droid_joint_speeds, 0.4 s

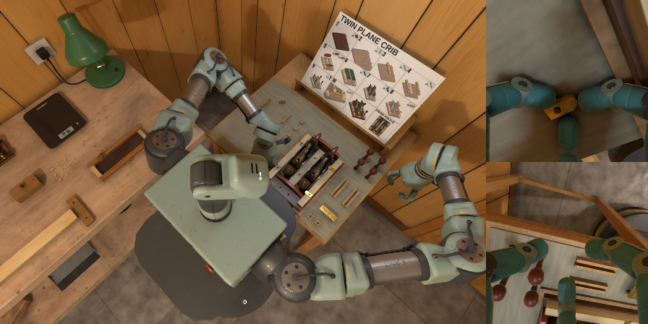R joints 96 44 -109 83 -110 90 25, 559 -311 147, 0 0 -100, -96 26 0, 39, tips 0 -28 146, 24 14 147, -24 14 146. L joints 78 32 -115 121 -140 82 -18, 358 131 2, 0 -1 -100, 0 -100 1, 24, tips 0 20 132, 18 -9 132, -18 -9 133. Torso joints 431. Base. Camera -53 -159 1153, 28 27 -92, 70 -72 0

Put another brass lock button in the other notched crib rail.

[0.00, 0.00, 0.00, 0.00, 0.00, 0.00, 0.00, 0.72, 0.000, 0.000, 0.000, 0.000, 0.000, 0.000, 0.000, 0.000, 0.000, -0.01, 0.09, 0.21, 0.12, -0.01, 0.23, 0.60, 0.83, 0.000, -0.003, 0.001, 0.001, -0.002, 0.000, -0.001, -0.002, 0.000, 0.000, 0.000, 0.000, 0.000]
